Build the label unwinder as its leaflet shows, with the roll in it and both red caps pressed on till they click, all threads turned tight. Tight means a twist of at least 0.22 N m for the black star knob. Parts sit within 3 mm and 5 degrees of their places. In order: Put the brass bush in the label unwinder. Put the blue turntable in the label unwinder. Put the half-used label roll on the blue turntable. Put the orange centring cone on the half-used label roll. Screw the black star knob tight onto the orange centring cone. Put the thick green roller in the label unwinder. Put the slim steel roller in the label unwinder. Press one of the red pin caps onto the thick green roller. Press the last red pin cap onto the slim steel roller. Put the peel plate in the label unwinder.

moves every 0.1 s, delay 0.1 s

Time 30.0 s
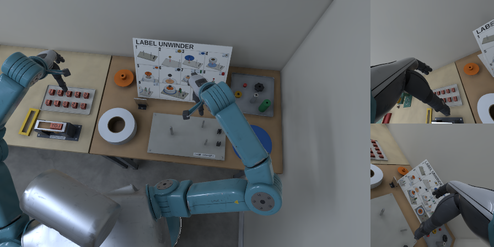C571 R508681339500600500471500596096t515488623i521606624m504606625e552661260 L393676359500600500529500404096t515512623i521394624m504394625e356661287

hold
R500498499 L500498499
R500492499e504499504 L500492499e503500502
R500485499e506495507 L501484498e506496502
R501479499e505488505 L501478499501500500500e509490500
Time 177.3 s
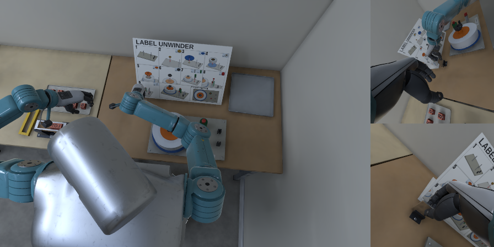C571 R446750369500600500512500599006t515536625i521558626m504557625e509713312 L396717345500600501419500441043t515482624i521424626m504425626e320671287

Rt500505500i500494500m500495500
Rt500504499i500497499m500498499
Rt501512495i500493496m500497497
Rt502519492i499490494m500495496
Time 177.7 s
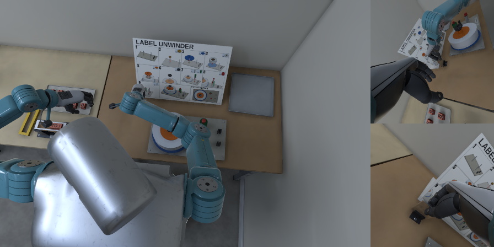C571 R446750369500600500512500599001t515538625i521553626m504554626e509713312 L396717345500600501419500441043t515482624i521424626m504425626e320671287

R500498500t502520491i499488494m500494496
R500487500t502519492m501493497
R500474500500499500500t502518493e504487511
R504460499500492500500e514478517
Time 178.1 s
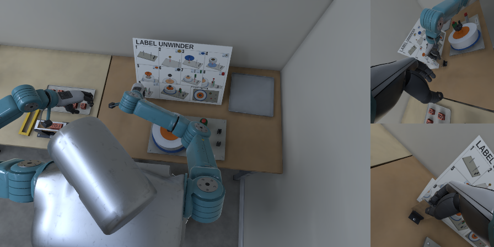C571 R446745369500600500511500599000t516540624i521554625m504554625e510711314 L396717345500600501419500441043t515482624i521424626m504425626e320671287

R510451497500485500500e523477517
R519450494500481500500e531480512
R527453491500480499500e535485506
R535460488500480500500e540492499
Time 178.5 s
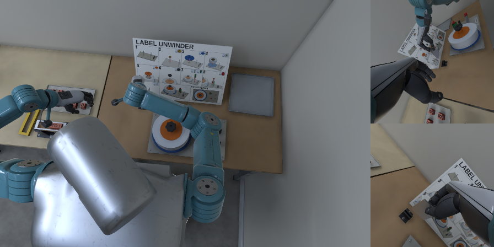C571 R453724366500600501486499599000t516540624i521554625m505554625e522702319 L396717345500600501419500441043t515482624i521424626m504425626e320671287

R541467485499480500500e545494493
R547475482499480500500
R549480481499480500500
R551487479499480499500
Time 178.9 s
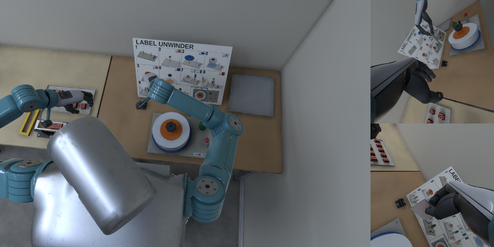C571 R469714360499600501462499592000t516540624i521554625m505554625e537701316 L396717345500600501419500441043t515482624i521424626m504425626e320671287

R551491478500480499500
R551496477500480500500
R551500476499480500500
R552504476499480500500
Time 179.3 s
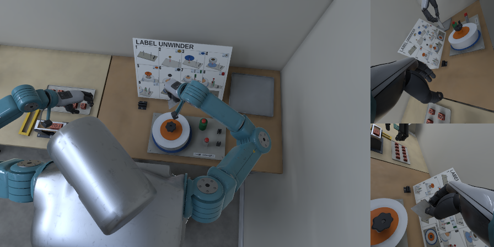C571 R491711351500600501437499577000t516540624i521554625m505554625e559698303 L396717345500600501419500441043t515482624i521424626m504425626e320671287

R551507475499480500500
R550511475499480500500
R549514475499480500500
R547517475500480500500
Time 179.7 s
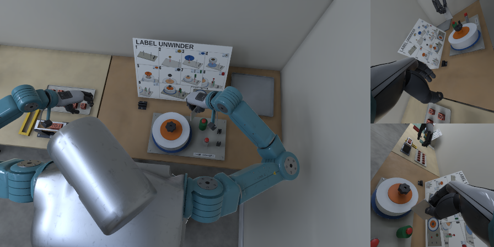C571 R512714340500600500417500555000t516540624i521554625m505554625e577692282 L396717345500600501419500441043t515482624i521424626m504425626e320671287

R545520475500480500500
R543526475500480500500
R539530477500481499500
R530533482500482499500
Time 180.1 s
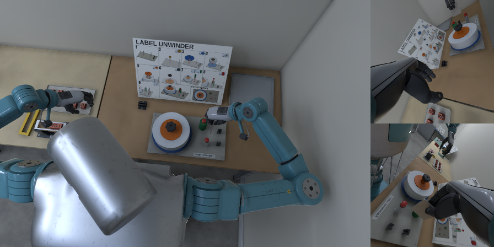C571 R530724329499600501404499529000t516540624i521554625m505554625e585680263 L396717345500600501419500441043t515482624i521424626m504425626e320671287

R521532487499485499500
R511523493499490500500
R504512498
R500505499500498499500
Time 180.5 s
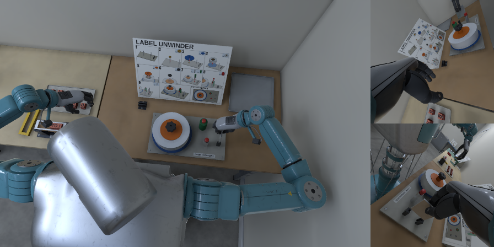C571 R538735325499600500401499511000t516540624i521554625m505554625e586678259 L396717345500600501419500441043t515482624i521424626m504425626e320671287

hold
R500501500
hold
hold
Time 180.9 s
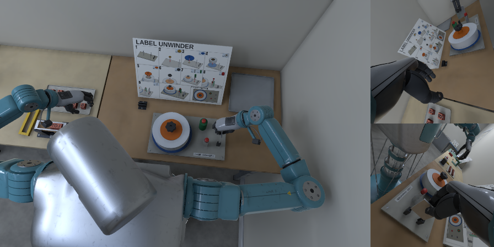C571 R538736324500600500401500510000t516540624i521554625m505554625e586679259 L396717345500600501419500441043t515482624i521424626m504425626e320671287

hold
R501503500502499502500
R502505500503498504500
R502505500503498504500
R501502500
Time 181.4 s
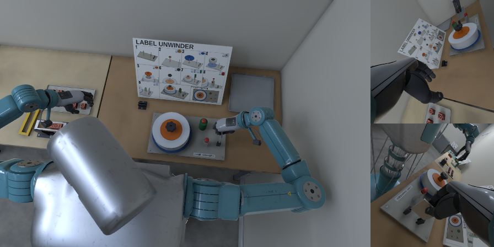C571 R538737325497600502400497509000t516540624i521554625m505554625e586679258 L396717345500600501419500441043t515482624i521424626m504425626e320671287

hold
R500500500
Ri499488496m500492496
hold
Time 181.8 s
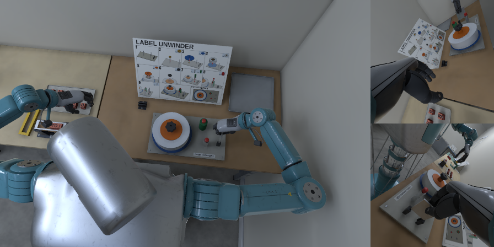C571 R538738325495600504400495508000t516540624i521554625m505554625e586679258 L396717345500600501419500441043t515482624i521424626m504425626e320671287

hold
hold
hold
R500501500500499501500
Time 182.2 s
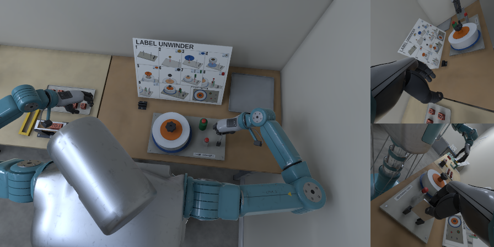C571 R538738325495600504400495508000t516540624i521554626m504553625e586679258 L396717345500600501419500441043t515482624i521424626m504425626e320671287

hold
R500503500501499500500
R500504500
R500505500
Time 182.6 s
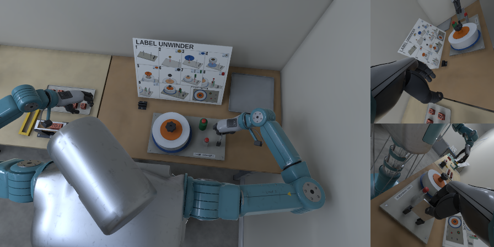C571 R538739325495600505400494506000t516540624i521554626m504553625e586680258 L396717345500600501419500441043t515482624i521424626m504425626e320671287

R500505500
R500504500
R500499500
hold
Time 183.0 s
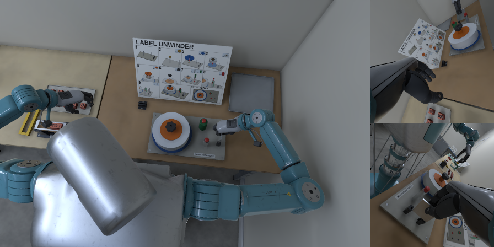C571 R538740325495600505400494506000t516540624i521554626m504553625e586680258 L396717345500600501419500441043t515482624i521424626m504425626e320671287

hold
R500500500
hold
hold
R500497500i499488494m500494497
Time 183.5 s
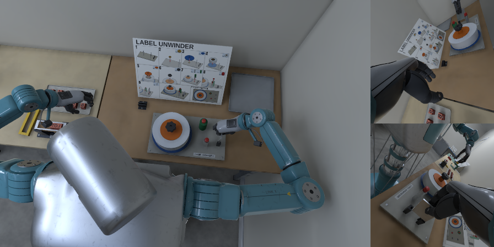C571 R538740325495600505400494506000t516540624i521554626m504553625e586680258 L396717345500600501419500441043t515482624i521424626m504425626e320671287

R500495500
R500495500
hold
hold
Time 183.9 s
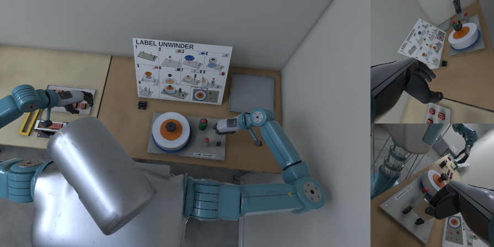C571 R538738325495600505400494506000t516540624i520554625m504553625e586679258 L396717345500600501419500441043t515482624i521424626m504425626e320671287

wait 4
R501499500498498500500
R501499500496496500500
R500499500496496501500
R500499500497497501500
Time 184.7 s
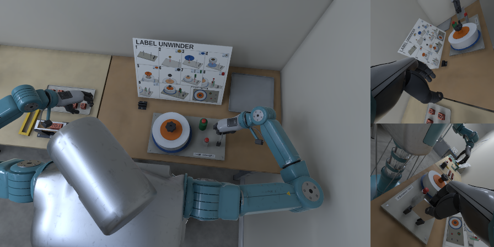C571 R539738325494600501400494503000t516540624i520554625m504553625e585683260 L396717345500600501419500441043t515482624i521424626m504425626e320671287

R500500499499498500500
hold
R500500500t501518493
hold
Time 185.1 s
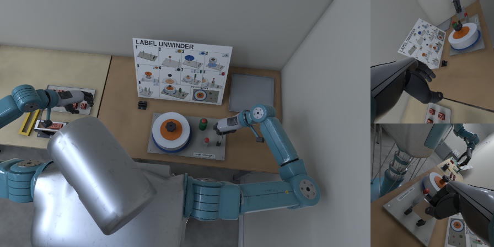C571 R539738324494600499400494501000t516540624i520554625m504553625e585683261 L396717345500600501419500441043t515482624i521424626m504425626e320671287

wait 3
R499500500
R498501500
hold
hold
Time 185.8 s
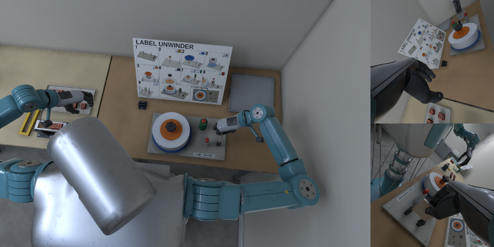C571 R538738324494600499400494501000t515540624i520554625m504553625e585684261 L396717345500600501419500441043t515482624i521424626m504425626e320671287

hold
R500500500500501499500
hold
R500500500500500500500
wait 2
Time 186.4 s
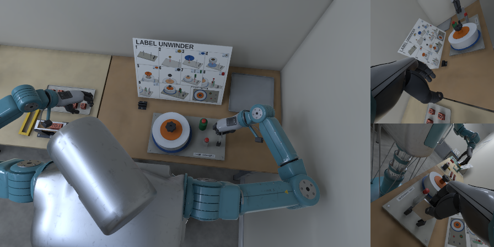C571 R538738324495600499400495501000t515540624i520554625m504553625e585684261 L396717345500600501419500441043t515482624i521424626m504425626e320671287

Rt500518492
R500500500
R501502500
R501504500
R500505500
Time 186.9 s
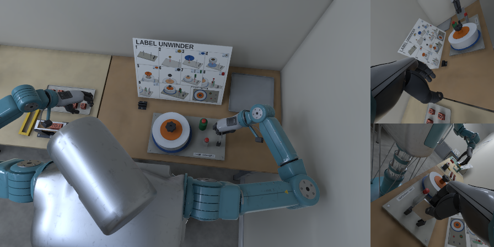C571 R539738324494600500400494501000t515540624i520554625m504553625e585684261 L396717345500600501419500441043t515482624i521424626m504425626e320671287

R500505500
R500504500
hold
hold
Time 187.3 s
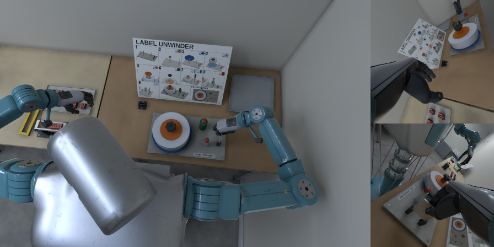C571 R538740324494600499400494501000t515540624i520554625m504553625e584685261 L396717345500600501419500441043t515482624i521424626m504425626e320671287

hold
R500509500
R500518500
R500519500
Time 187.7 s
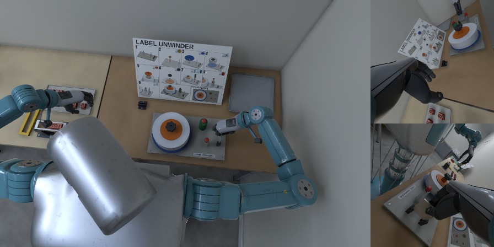C571 R538743324494600499400494501000t515540624i520554625m504553625e584686261 L396717345500600501419500441043t515482624i521424626m504425626e320671287

R500514500
R500509500
R500505500
R500502500
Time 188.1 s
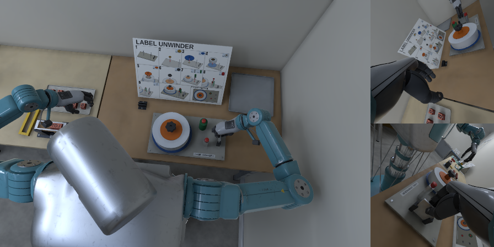C571 R538749324494600499400494501000t515540624i520554625m504553625e583689261 L396717345500600501419500441043t515482624i521424626m504425626e320671287

R500501500
hold
hold
R500500500500501501500t500513495i501490497m500495498
R500499500500502501500t500505498i500497499m500498499
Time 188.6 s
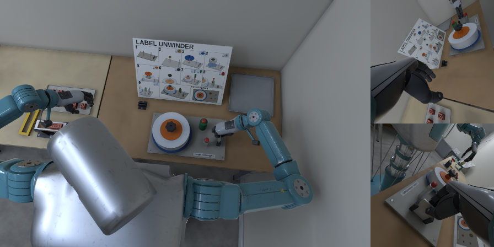C571 R538749324494600500400494501000t515540624i520554625m504553625e583689261 L396717345500600501419500441043t515482624i521424626m504425626e320671287

R500499500500503500500t500499500i499500500m500501500
R500498500t500499500i499501500m500501500
R500490500500501500500t500499500i499502500m500502500
R500479500500502500500t500498500i500503500m500502500
